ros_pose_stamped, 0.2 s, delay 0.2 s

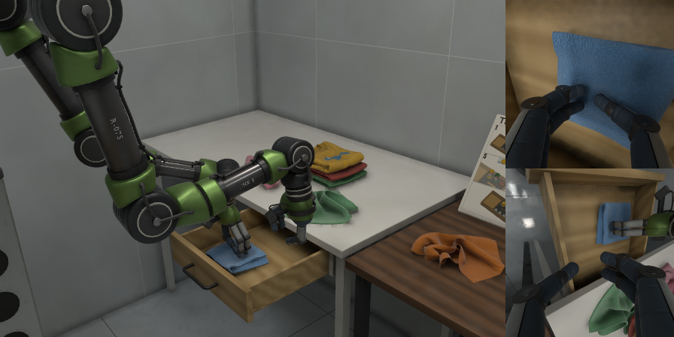R 507 -206 851, 9 52 -85, 0 85 53, 28, tips 0 -23 146, 12 22 147, -12 22 147. L 506 -5 707, 7 -33 -94, 0 94 -34, 10, tips 0 14 144, 12 -14 146, -12 -14 146. Base. Camera -199 -1039 1479, 55 74 -38, 79 -61 -5
right_pose: {position: {x: 0.5074, y: -0.2062, z: 0.8509}, orientation: {x: 0.013, y: 0.961, z: 0.274, w: 0.041}}
right_gripper: {position: 0.0279}
right_thumb: {thumb_x: 0.0000, thumb_y: -0.0230, thumb_z: 0.1457}
right_index: {index_x: 0.0115, index_y: 0.0220, index_z: 0.1468}
right_middle: {middle_x: -0.0115, middle_y: 0.0220, middle_z: 0.1465}
left_pose: {position: {x: 0.5064, y: -0.0050, z: 0.7065}, orientation: {x: -0.006, y: 0.985, z: -0.170, w: 0.036}}
left_gripper: {position: 0.0103}
left_thumb: {thumb_x: 0.0000, thumb_y: 0.0137, thumb_z: 0.1440}
left_index: {index_x: 0.0115, index_y: -0.0137, index_z: 0.1458}
left_middle: {middle_x: -0.0115, middle_y: -0.0137, middle_z: 0.1457}
base: {forward: 0.0000, left: 0.0000, turn_left: 0.000}

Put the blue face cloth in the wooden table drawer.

right_pose: {position: {x: 0.5073, y: -0.2060, z: 0.8510}, orientation: {x: 0.013, y: 0.961, z: 0.274, w: 0.041}}
right_gripper: {position: 0.0278}
right_thumb: {thumb_x: 0.0000, thumb_y: -0.0226, thumb_z: 0.1456}
right_index: {index_x: 0.0115, index_y: 0.0216, index_z: 0.1467}
right_middle: {middle_x: -0.0115, middle_y: 0.0216, middle_z: 0.1465}
left_pose: {position: {x: 0.5064, y: -0.0021, z: 0.6970}, orientation: {x: -0.005, y: 0.984, z: -0.172, w: 0.040}}
left_gripper: {position: 0.0000}
left_thumb: {thumb_x: 0.0000, thumb_y: 0.0061, thumb_z: 0.1419}
left_index: {index_x: 0.0115, index_y: -0.0064, index_z: 0.1444}
left_middle: {middle_x: -0.0115, middle_y: -0.0067, middle_z: 0.1442}
base: {forward: 0.0000, left: -0.0001, turn_left: 0.000}
